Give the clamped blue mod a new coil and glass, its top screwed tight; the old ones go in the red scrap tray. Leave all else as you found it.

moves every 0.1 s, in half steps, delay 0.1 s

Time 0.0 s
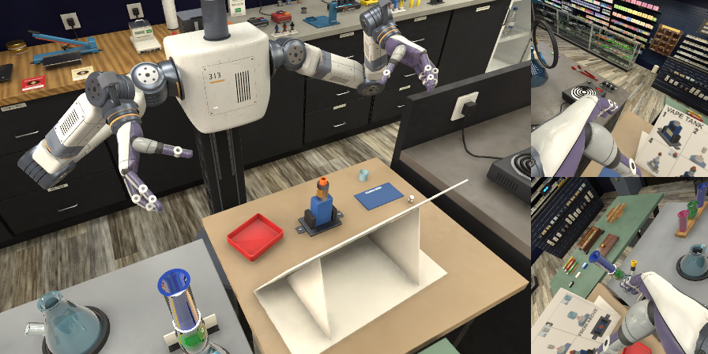C540 R450610379586545477456543421096t515488623i521606624m504606625r487607622l472604602e359632423 L586604464476558422405502531096t515512623i521394624m504394625r487393622l472396602e588645556

hold
B500497506
B500491521
B500484538
B500480547
B499481543
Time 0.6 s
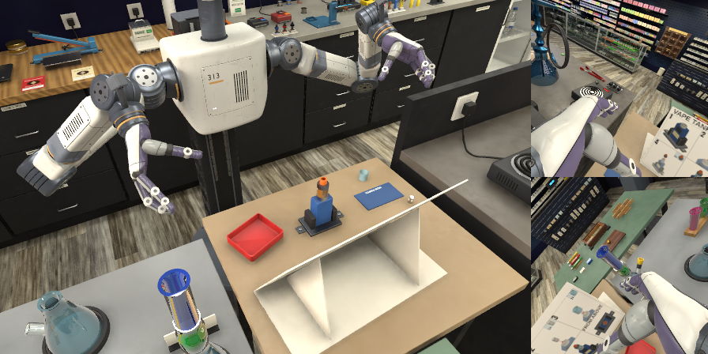C540 R458610378588545484462543418096t515488623i521606624m504606625r487607622l472604602e362632417 L587604472482557420403502523096t515512623i521394624m504394625r487393622l472396602e584645562

B498487528
hold
hold
hold
hold
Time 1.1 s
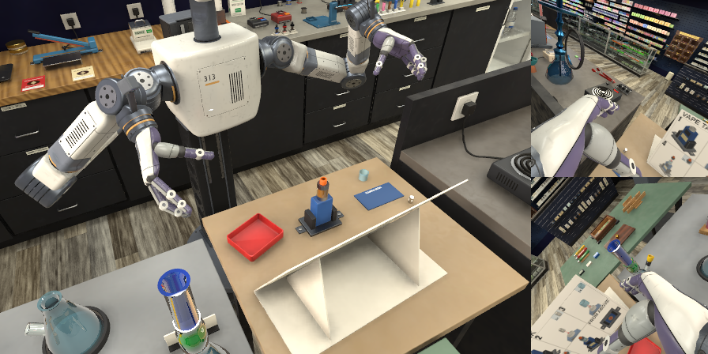C540 R463610377589545490468543416096t515488623i521606624m504606625r487607622l472604602e367632407 L586604480488557419401502517096t515512623i521394624m504394625r487393622l472396602e575645571

hold
hold
hold
hold
hold
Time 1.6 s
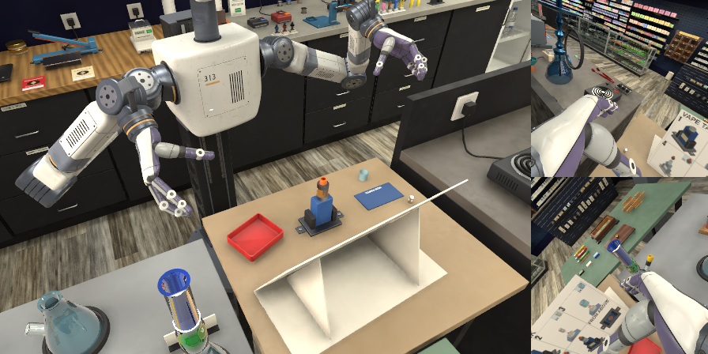C540 R463610377589545490468543416096t515488623i521606624m504606625r487607622l472604602e367632407 L586604479487558419401502517096t515512623i521394624m504394625r487393622l472396602e575645571

R503500503502500499500
R510496510503496495500
R525492518507492489500e505496496
R540490530513488484500e501492494
R551484544519484476500e509490492
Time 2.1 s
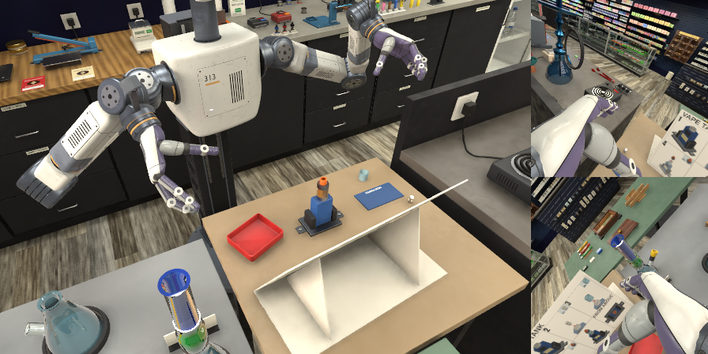C540 R467608379591541495474548416096t515488623i521606624m504606625r487607622l472604602e368632407 L586604479488558419401502517096t515512623i521394624m504394625r487393622l472396602e575645571

R558478559526480471500e511494491
R564472572533478468500e517486489
R568466584543474465500e518484488
R568456597552472463500e517482486
R563448606562470462500e520478486
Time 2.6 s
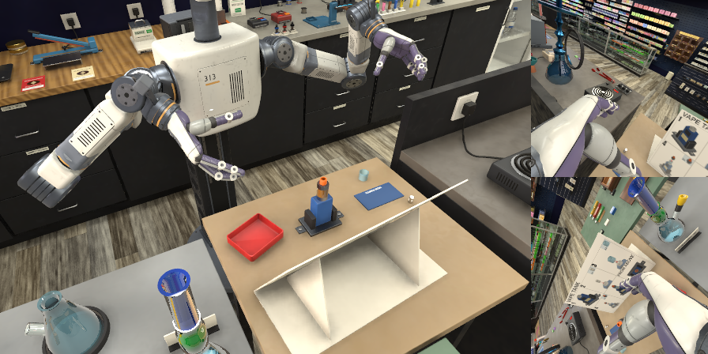C540 R484600398597512521505574433096t515488623i521606624m504606625r487607622l472604602e371629404 L586604479488558419401502517096t515512623i521394624m504394625r487393622l472396602e575645571

R557438614573470463500e521474485
R548432613583470469500e526474484
R538424611593468475500e530472483
R529420603601468482500e527464486
R525418591609470491500e524460485
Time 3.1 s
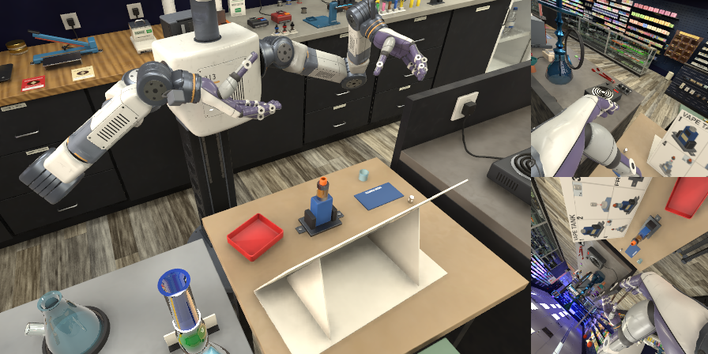C540 R497581427586462534539592503096t515488623i521606624m504606625r487607622l472604602e378622399 L586604479488558419401502517096t515512623i521394624m504394625r487393622l472396602e575645571

R522418575614474500500e530458486
R523422556619476506500e531458488
R526430538622478514500e528454490 Le500502500
R530444517623482521500e526452494
R536458499622486527500e525452495
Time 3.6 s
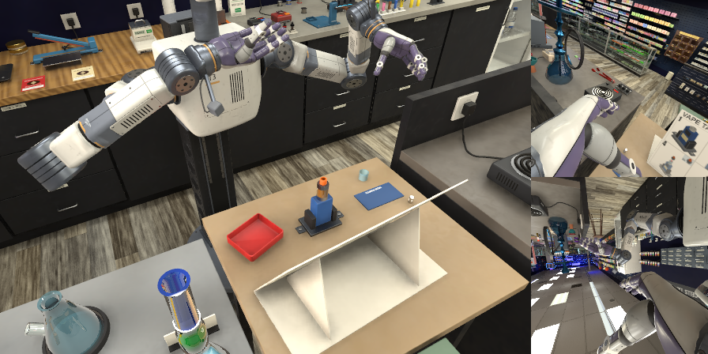C540 R503561441584446498527540588096t515488623i521606624m504606625r487607622l472604602e385610396 L586604479488558419401502517096t515512623i521394624m504394625r487393622l472396602e575645571

R541474484619492529500e524450498
R545492473618498531500e521448501
R548512458619506535500e519444505
R545528453612512533500e515446506
R537542447602518530500e512450508
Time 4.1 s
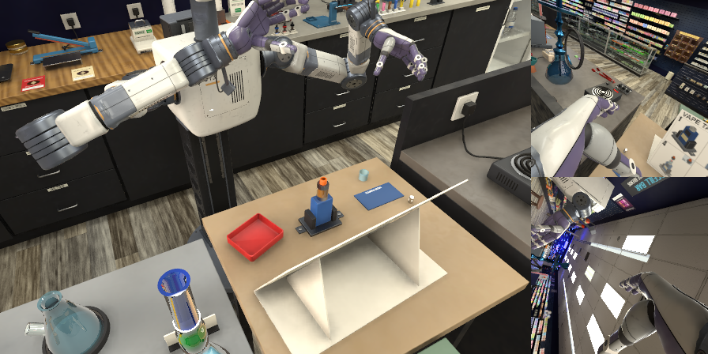C540 R515560434593494464528447580096t515488623i521606624m504606625r487607622l472604602e391596396 L586604479488558419401502517096t515512623i521394624m504394625r487393622l472396602e575645571

R528552446592524528500e509448511
R517556445584530524500e504450512
R507560448576532523500e504452515
R498560450568534520500e504456515
R491556454557536516500e504462515
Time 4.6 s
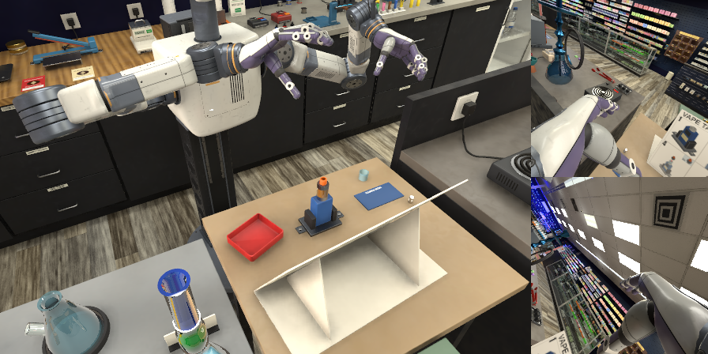C540 R519576420579546459555417513096t515488623i521606624m504606625r487607622l472604602e393583399 L586604479488558419401502517096t515512623i521394624m504394625r487393622l472396602e575645571

R486552460547534513500e504466515
R483544467539530512500e503470513
R483534473529526510500e503474510
R485528479522522508500e504482507
R489520486514516504500e502488506
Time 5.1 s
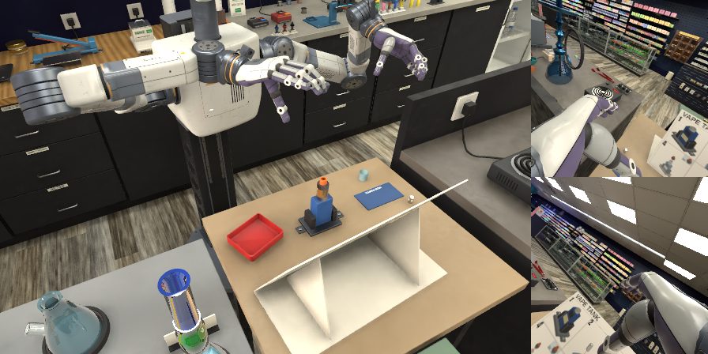C540 R515589410562568461560426468096t515488623i521606624m504606625r487607622l472604602e394576402 L586604479487558419401502517096t515512623i521394624m504394625r487393622l472396602e575645571

R494510492507508502500
hold
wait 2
Lm500503500
Li498500500m500520498r500513502l500503502
Li496500500m500547483r501546492l502524507
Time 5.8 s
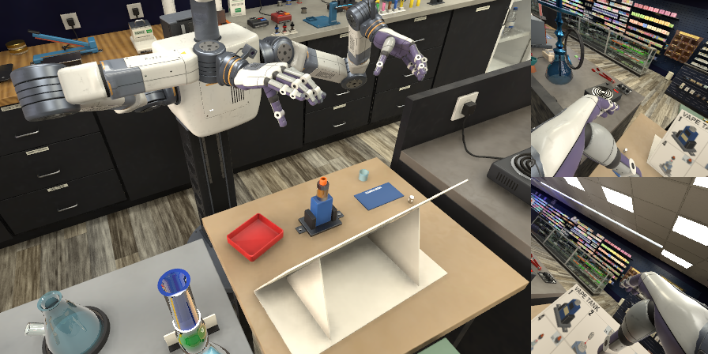C540 R513591409559570461559429461096t515488623i521606624m504606625r487607622l472604602e394574403 L586604479488558419401502517096t515512623i521394624m504394625r487393622l472396602e575645571

Li495500500m502556459r502562468l506556494
Li496500500m502541454r502551450l507562465
Lm502517466r501522456l505540454
Lr501505476l502511463
Lm500501495r501501493l500500487
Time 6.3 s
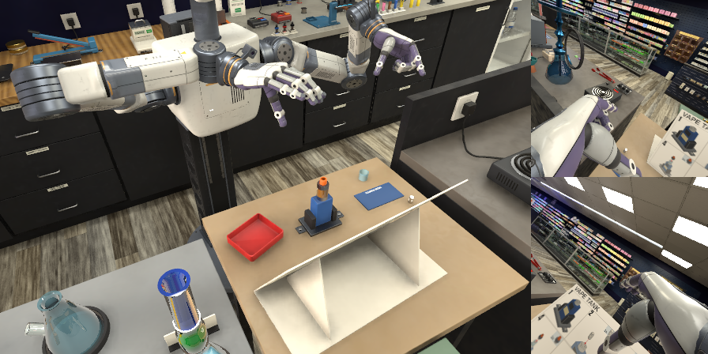C540 R513591409559570461559429461096t515488623i521606624m504606625r487607622l472604602e394574403 L586604479487558419401502517072t515512623i516395624m506456579r490460577l479462576e575645571

Lr501500498l501500497
Lr500500498l500500498
Ri501500500r500487501l500497502 Lr500500498l501500498
Ri502500500m501500500r500460494l502476507 Lr500500498
Rm502500500r502438468l506444494 Lr500500498l500499499
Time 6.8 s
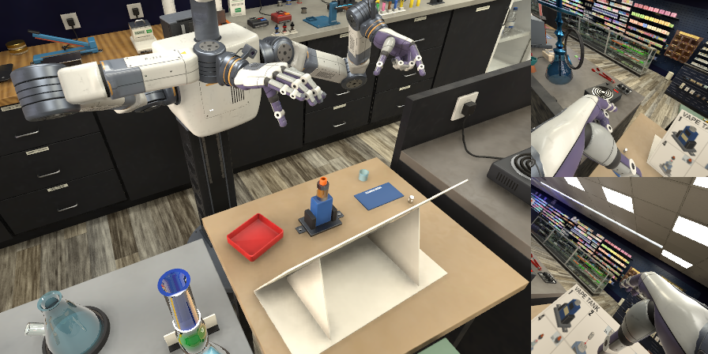C540 R513591409559570461559429461096t515488623i522606624m504606625r488600622l472603603e394574403 L586604479487558419401502517072t515512623i515395624m506457574r490460568l479462561e575645571

Ri502500500r503448451l507438466
Rr502474452l504460454
Rl502489463
Rr500500490l500500487
Rt500502501i500497501m500498500r500500497l501501494 Lt500498501i500504501
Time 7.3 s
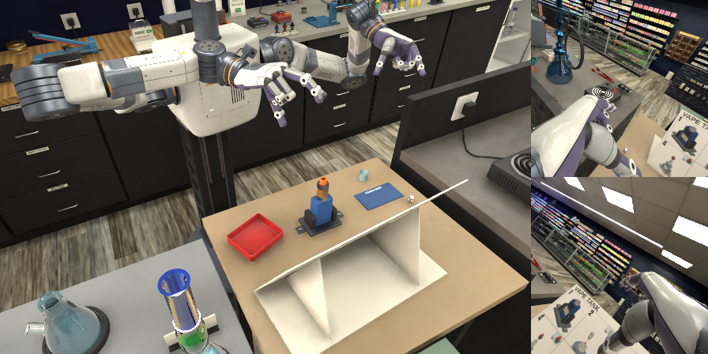C540 R513591409559570461559429461096t515488623i524605624m506606625r490540568l478539563e394574403 L586604479487558419401502517072t515512623i515395624m506457574r490460567l479461560e575645571

R503506500506506501500t500512501i500485501m500488500 L498500501504496502500t500488501i500517501
R507514502514512501500 L493498504511492504500
R511520507521518504500t500514501i500489500m500488500 L488496504518486503500t500487501i500513500
R513524507525522503500t500512500i500490500m500488500 L485494504521482504500i500512500
R513526507525526503500t500513500i500489500m500488500 L484494505524480504500t500495499i500507501
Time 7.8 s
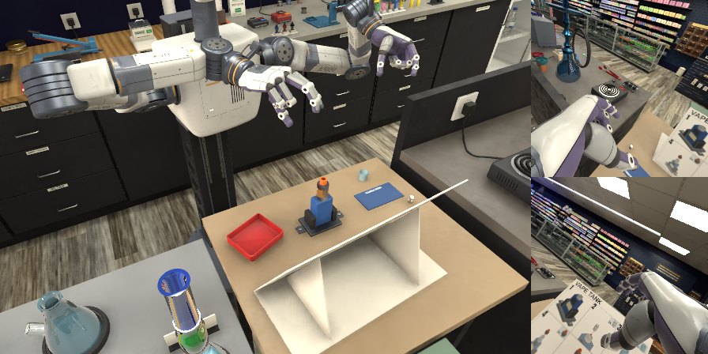C540 R515594410555575464555435448075t515502624i524590626m506593625r490540566l479539560e398573403 L584604480492565424400499509049t515498625i515412625m506457574r490460567l479461560e577637574

R513528507527528504500t500511500m500488500e555478507 L484494505524478504500t500491499i500506500
R515528509527528504500i500498500m500497500r500500499 L485494507523476502500t500490500i500503500
R515528509527528504500t500499500i500499500m500499500r501500500 L485494510521476504500t500494500i500501500
R513528507525528505500t500505499i500496499m500496499 L482496507520476502500t500491500i500513499m500500499r500500498l500500499
R515530506523528507500t500499500i500499500m500499500 L484496503520478502500t500497500i500501500m500499500r500500499l501500500
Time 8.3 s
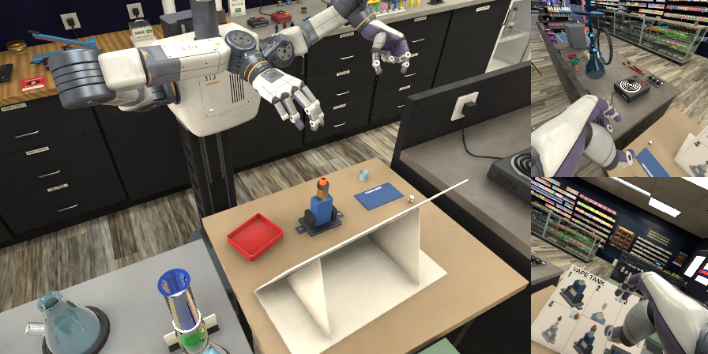C540 R518602412544585471541452422054t515513625i524581626m506582625r490540566l479539560e413569404 L581603483505579438401496487035t515488625i515421625m506457574r490460567l479461560e571592587

R515530506523530507500t500507500i500497500m500497500r499500500 L487498500518480500500t500501500i500501500l501500500
R516528507522530505500t500499500i500501500m501500500r499500500 L490498500513484500500t500501500i500494500m500500501
R516528507521530506500 L491498502510486500500
R515528509520532509500e557498516 L493498504507488499500t500498500
R516528507520532509500e556498519 L496498501506494501500
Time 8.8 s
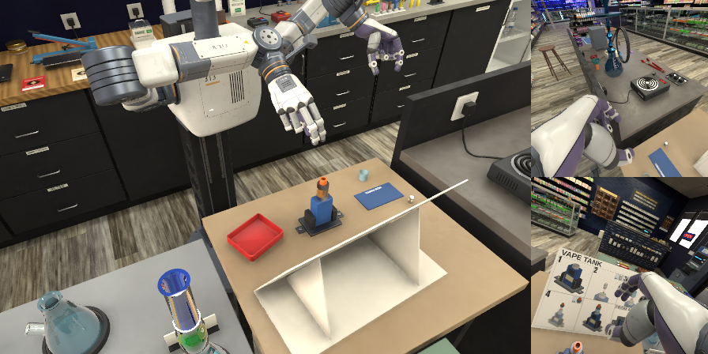C540 R522610414533592479519472406049t515515624i524579625m507579625r490540566l479539560e427569406 L578603484515586451404499471032t515486625i515422625m506457575r490460566l479461560e562566582

R516528507518532509500e554502518 L498500501503498500500
R516530507518532509500e555508517
R515530509518532509500e554510518
R515530506516532510500e552504522
R515530506514532511500e551494531
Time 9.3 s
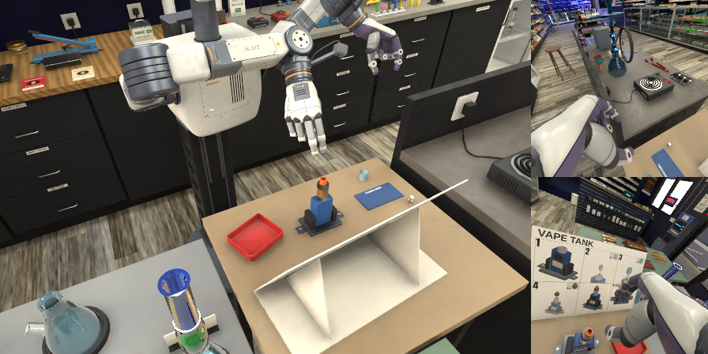C540 R525617416520597487492489401050t515514624i524579625m507579625r490540566l479539560e442570411 L578603484516587452405500469031t515485625i515421625m506457575r490460566l479461560e561563581

R515530506514534511500e549488538
R516528507514534511500e547490539
R515526509513532513500e549502535
R513526507511532514500e552526522
R512528506510530512500
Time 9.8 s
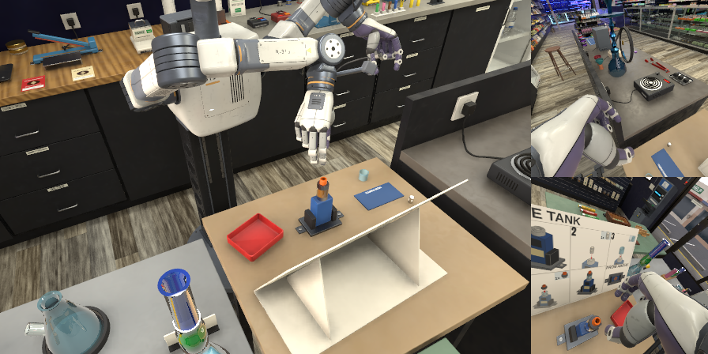C540 R528625419507600496463498407050t515514624i524579625m507579625r490540566l479539560e455568419 L578603484516587452405500469031t515485625i515421625m506457575r490460566l479461560e561563581

R511528504508526509500
R507532502505518506500e529534504
R504538502e518542490
R501530502e508534488
R499514498500500500500
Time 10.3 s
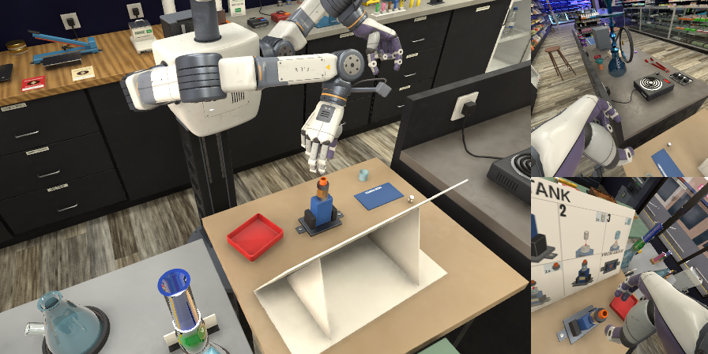C540 R530633420500600501449500414050t515514624i524579625m507579625r490540566l479539560e464578421 L578603484515587452405500469031t515485625i515421625m506457575r490460566l479461560e561563581

hold
hold
hold
hold
R502516499t500505500i500495500m500496500
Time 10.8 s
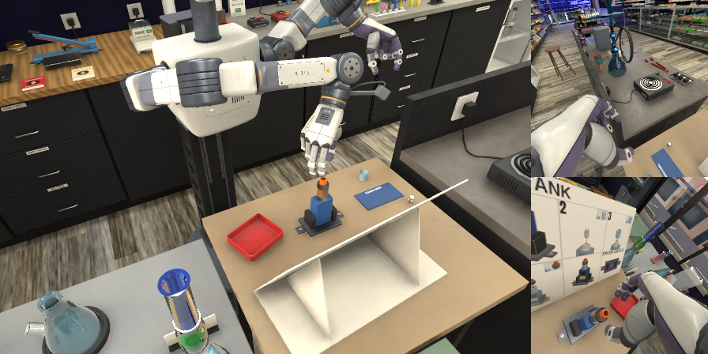C540 R530634419500600501449500414050t515514624i524579625m507579625r490540566l479539560e464580420 L578603484515587452405500469031t515485625i515421625m506457575r490460566l479461560e561563581

R502534499
R502544499498500501500t500505500m500496500
R502546499i500499500m499499500e505532491
R502542499t501512498i499495499m499495499r500500498l500500498e504542486
R499538498t500503500i500498500m500498500r501500500l500500499e503536487
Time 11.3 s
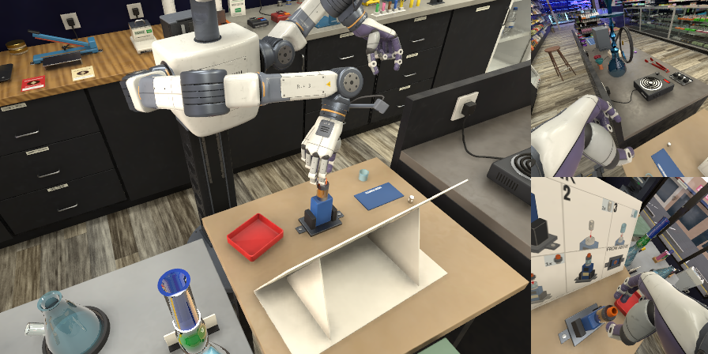C540 R530644419499600500449500414040t515520624i524574625m506575625r490540566l479539560e465585419 L578603484515587452405500469031t515485625i515421625m506457575r490460566l479461560e561563581

R499530498t501511498i499494499m500494499r500500498l500500498e502524493
R500522500t499495501i501502501m500501501r500500501l500500501
Rt499495501
R500504500500498500500t499493501
Rt500497500i500501500
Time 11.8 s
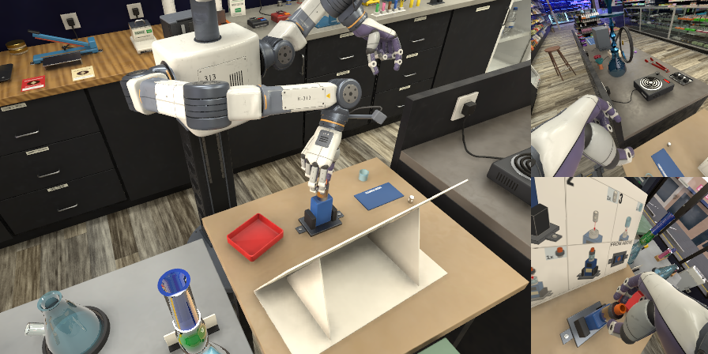C540 R530649419499600500449500414036t515522624i524573625m506573625r490540566l478539559e466591417 L578603484515587452405500469031t515485625i515421625m506457575r490460566l479461560e561563581

Rt500499500
Rt500507500i500493500m500494500
Rt500503500i500498500m500499500
Rt501513498i499494499m500494498r500500499l501500499
Rt500504500i500494500m500495500r500500501l501500500
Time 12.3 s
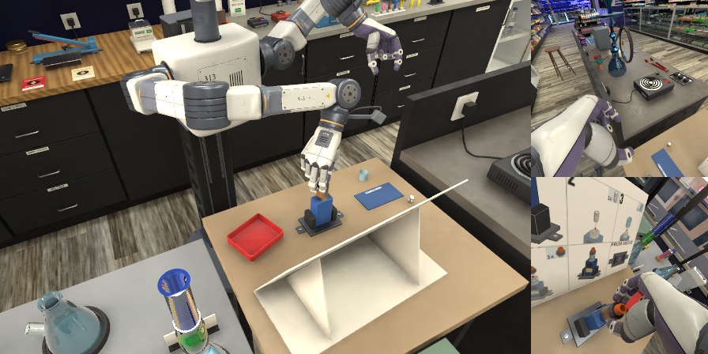C540 R530649419499600500449500414031t515524624i524569625m506570625r490540566l478539559e466591417 L578603484515587452405500469031t515485625i515421625m506457575r490460566l479461560e561563581

Ri500495500m500496500
Rt500497500i500501500m500497501r500500501l500500501
Rt501510498i499497499m500497499r500500499l500500499
Rt502522493i498491497m500492496r500500497l500500498
R500502500500498500500t503527491i499488496m500491495
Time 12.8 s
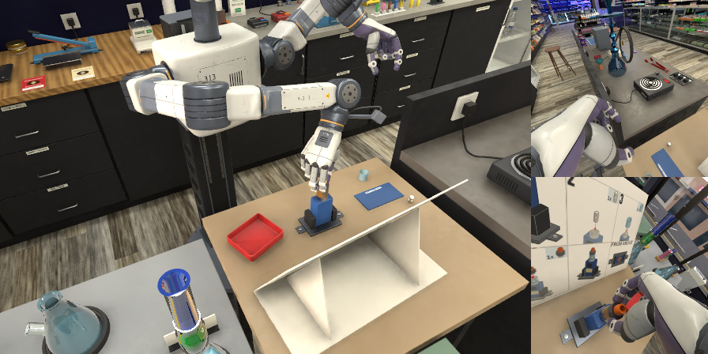C540 R530649419500600500449500414024t515527624i523566625m506566625r490540566l479539559e466591417 L578603484515587452405500469031t515485625i515421625m506457575r490460566l479461560e561563581

R500500500499490498500m500491496r500500497l501500497
R499500498499476498500t502526491i499487496m500489496r500500497
R499500498500456500500m500488496r500500497l501501497e474500477
R499500498500438500500t502527490r500500497e461508465
R500500497500418500500t503529489i497486496m499487495r500500497l500500498
